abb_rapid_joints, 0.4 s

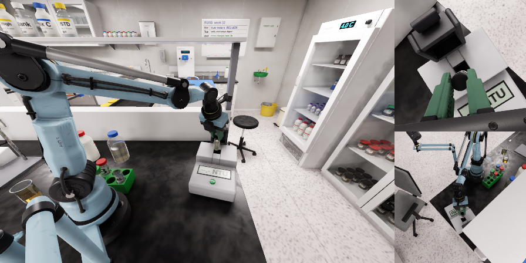R joints 18 10 107 11 69 152, 449 -106 189, 40 6 -91, 14 -99 0, 22. Camera 63 -376 489, 60 61 -52, 71 -70 0
MoveAbsJ [18.1,9.8,106.7,11.0,68.7,151.5], vmax, fine, tool0;
g_MoveTo 22.4;

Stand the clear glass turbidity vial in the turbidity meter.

MoveAbsJ [17.4,13.4,110.0,10.8,68.5,152.1], vmax, fine, tool0;
g_MoveTo 16.5;
